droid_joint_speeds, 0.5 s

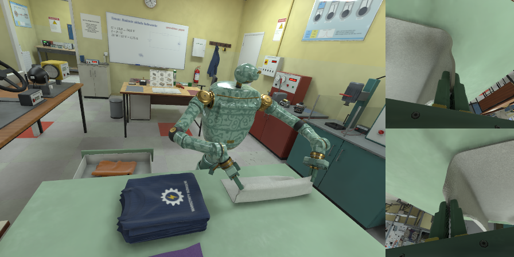R joints 52 42 -45 96 -131 68 116, 595 -170 891, 44 53 -72, -90 28 -35, 5. L joints 60 55 -55 92 -122 67 105, 596 285 884, 43 -38 -82, 90 18 39, 3. Torso joints 289. Base. Camera 1132 -633 1459, -86 29 -41, 26 96 13

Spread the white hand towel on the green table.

[0.20, -0.21, 0.00, -0.37, -0.08, -0.08, -0.07, 0.94, 0.19, -0.24, -0.02, -0.38, -0.05, -0.08, -0.08, 0.96, 0.000, 0.000, 0.000, 0.000]
